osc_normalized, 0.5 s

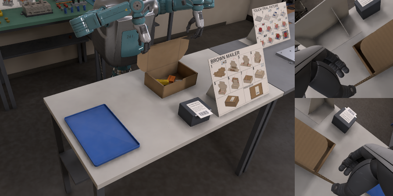R 467 -171 260, -39 13 -91, 91 -8 -41, 31, tips 15 24 124, 21 70 125, 4 70 125. L 464 173 260, -39 -14 -91, -91 -10 40, 31, tips 15 -24 124, 21 -70 126, 4 -70 125. Base. Camera 1506 -939 905, -63 50 -60, 59 81 6

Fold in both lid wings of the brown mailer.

[-0.059, 0.028, -0.071, -0.165, -0.283, 0.288, 0.46, 0.000, 0.035, -0.003, 0.000, -0.023, -0.003, 0.000, -0.006, 0.000, -0.057, -0.030, -0.066, 0.179, -0.286, -0.292, 0.46, 0.003, -0.034, -0.003, 0.000, 0.023, -0.003, 0.000, 0.000, 0.000, 0.000, 0.000, 0.000]
